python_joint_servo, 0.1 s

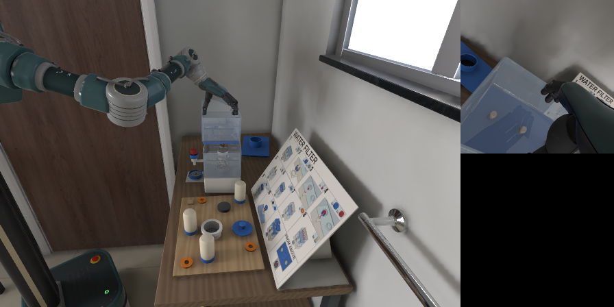R joints 64 40 -58 83 33 -88 69, 675 -254 281, 0 0 -100, 81 -59 0, 96, tips 14 -5 123, 21 115 117, 5 108 120, -12 117 114, -28 117 92. Torso joints 793. Base. Camera 138 -1043 628, 53 70 -49, 80 -60 0
arm.servo_j([1.115, 0.689, -1.009, 1.446, 0.575, -1.540, 1.198])
arm.gripper.move(0.096)
arm.move_thumb(0.014, -0.005, 0.123)
arm.move_index(0.021, 0.115, 0.117)
arm.move_middle(0.005, 0.108, 0.120)
arm.move_ring(-0.012, 0.117, 0.114)
arm.move_little(-0.028, 0.117, 0.092)
torso.move(0.793)
base.move(0.000, 0.000, 0.000)

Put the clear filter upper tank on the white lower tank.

arm.servo_j([1.088, 0.743, -0.992, 1.467, 0.585, -1.516, 1.181])
arm.move_thumb(0.015, -0.026, 0.114)
arm.move_index(0.021, 0.121, 0.114)
arm.move_middle(0.004, 0.121, 0.116)
arm.move_ring(-0.013, 0.123, 0.112)
arm.move_little(-0.029, 0.118, 0.091)
